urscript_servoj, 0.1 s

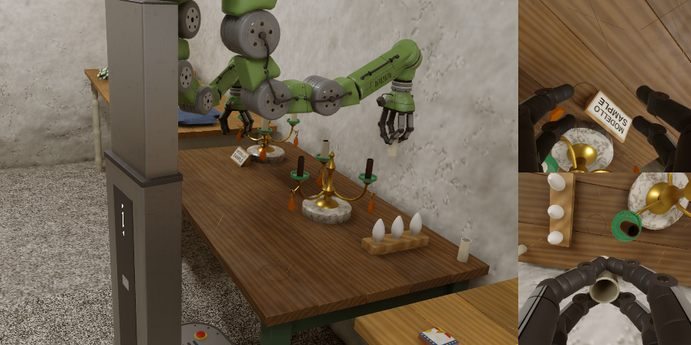R joints 6 19 58 40 112 157 16, 594 -248 291, -1 0 -100, -1 100 0, 0, tips 19 -4 147, 18 8 146, -18 6 146, -18 -7 145. L joints 30 -8 51 67 56 -142 -31, 440 407 160, 0 0 -100, -55 83 0, 63, tips 19 40 147, 18 -39 146, -18 -40 147, -18 40 146. Torso joints 780. Base. Camera -631 -1264 722, 55 76 -34, 82 -57 5
servoj([0.0983, 0.3263, 1.0050, 0.6899, 1.9555, 2.7401, 0.2812]) # right
rq_move(255) # right
set_thumb([0.019, -0.004, 0.147]) # right
set_index([0.018, 0.008, 0.146]) # right
set_middle([-0.018, 0.006, 0.146]) # right
set_ring([-0.018, -0.007, 0.145]) # right
servoj([0.5292, -0.1439, 0.8968, 1.1633, 0.9706, -2.4798, -0.5436]) # left
rq_move(127) # left
set_thumb([0.019, 0.040, 0.147]) # left
set_index([0.018, -0.039, 0.146]) # left
set_middle([-0.018, -0.040, 0.147]) # left
set_ring([-0.018, 0.040, 0.146]) # left
set_torso([0.780])
set_base([0.000, 0.000, 0.0000])

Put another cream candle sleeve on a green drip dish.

servoj([0.0716, 0.2200, 1.1724, 0.6262, 1.9606, 2.7331, 0.2249]) # right
set_thumb([0.018, 0.005, 0.142]) # right
set_index([0.018, -0.005, 0.141]) # right
set_middle([-0.018, -0.006, 0.140]) # right
set_ring([-0.018, 0.002, 0.141]) # right
servoj([0.5303, -0.1231, 0.8412, 1.2000, 0.9737, -2.4832, -0.5419]) # left
rq_move(126) # left
set_thumb([0.019, 0.039, 0.146]) # left
set_index([0.018, -0.040, 0.146]) # left
set_ring([-0.018, 0.039, 0.147]) # left
set_torso([0.785])
set_base([0.000, 0.000, -0.0003])
